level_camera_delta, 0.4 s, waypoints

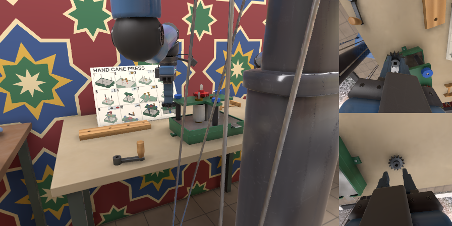R 401 272 913, 0 100 1, 92 0 40, 39. L -6 171 748, 0 100 1, 12 -1 99, 23. Base. Camera 337, -1 29 96, 100 2 0

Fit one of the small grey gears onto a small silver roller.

R497504509499500499500 L496504510498500500477 B505500500
